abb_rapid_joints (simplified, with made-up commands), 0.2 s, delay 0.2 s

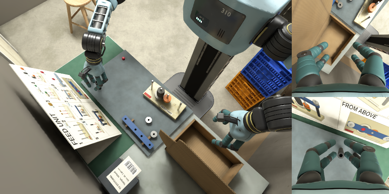R joints 56 50 -61 95 -118 73 -70, 569 -227 80, 34 13 -93, 35 -94 0, 18, tips 19 -18 130, 19 16 130, -19 18 130, -19 -18 130. L joints 95 85 -79 125 -77 89 -103, 395 290 247, 14 -20 -97, -81 -58 0, 58, tips 19 37 131, 19 -37 131, -19 -38 131, -19 38 131. Torso joints 740. Base. Camera 673 217 847, -28 -28 -92, -73 69 1
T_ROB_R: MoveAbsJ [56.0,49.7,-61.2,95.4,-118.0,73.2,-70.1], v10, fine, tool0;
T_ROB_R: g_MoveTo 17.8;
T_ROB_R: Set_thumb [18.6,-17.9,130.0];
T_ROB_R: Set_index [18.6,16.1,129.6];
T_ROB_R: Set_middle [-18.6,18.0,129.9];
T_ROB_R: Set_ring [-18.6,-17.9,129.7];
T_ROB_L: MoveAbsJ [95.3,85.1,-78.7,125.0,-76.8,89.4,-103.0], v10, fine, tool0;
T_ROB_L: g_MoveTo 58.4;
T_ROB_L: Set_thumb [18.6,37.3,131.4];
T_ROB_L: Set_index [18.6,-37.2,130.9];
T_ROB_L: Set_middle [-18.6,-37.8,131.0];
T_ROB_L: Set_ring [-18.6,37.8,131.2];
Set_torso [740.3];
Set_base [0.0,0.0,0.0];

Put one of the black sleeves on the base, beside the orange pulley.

T_ROB_R: MoveAbsJ [55.8,49.7,-61.3,95.4,-118.3,72.9,-70.1], v10, fine, tool0;
T_ROB_R: g_MoveTo 25.9;
T_ROB_R: Set_thumb [18.6,-20.9,131.0];
T_ROB_R: Set_index [18.6,21.1,130.6];
T_ROB_R: Set_middle [-18.6,22.2,131.1];
T_ROB_R: Set_ring [-18.6,-21.1,130.8];
T_ROB_L: g_MoveTo 58.9;
T_ROB_L: Set_thumb [18.6,37.4,130.9];
T_ROB_L: Set_index [18.6,-37.7,130.7];
T_ROB_L: Set_middle [-18.6,-37.2,131.0];
